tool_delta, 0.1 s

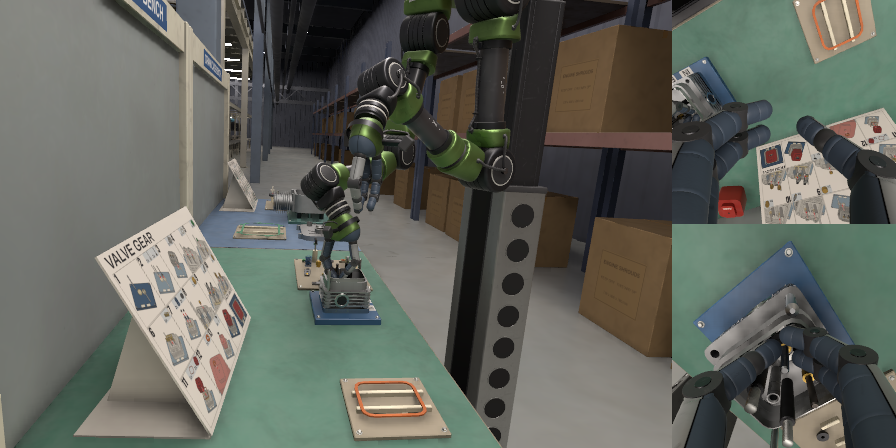R 27 334 1051, -2 100 -7, -92 1 40, 3, tips 0 -10 146, 12 5 146, -12 13 148. L 56 117 812, 0 100 0, -39 0 -92, 20, tips 0 19 145, 12 -18 146, -12 -18 147. Base. Camera 437, 1 19 98, 100 -6 0

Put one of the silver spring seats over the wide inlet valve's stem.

R500500501500500500497t500503499i500501500m500494498 L500500500500500500499t500500500i500500500m500500500 B500500500
